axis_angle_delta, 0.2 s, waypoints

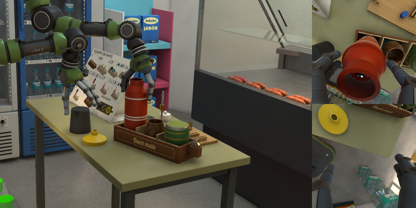R 396 -150 176, 32 -27 -91, 71 -57 41, 126, tips 0 -75 146, 12 74 147, -12 74 147. L 606 -25 197, -9 8 -99, 73 -67 -12, 100, tips 0 59 145, 12 -57 147, -12 -57 147. Base. Camera 433 -1788 666, 13 95 -28, 99 -13 5

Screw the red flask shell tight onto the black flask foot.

right position: 0.0 0.0 0.0; index: 0.0 0.0 0.0; middle: 0.0 0.0 0.0
left position: -0.1 0.0 0.0; rotation: 0.00 -0.03 1.00 8.4; gripper: 10.0; thumb: 0.0 0.0 0.0; index: 0.0 0.0 0.0; middle: 0.0 0.0 0.0
base: 0.0 0.0 0.0
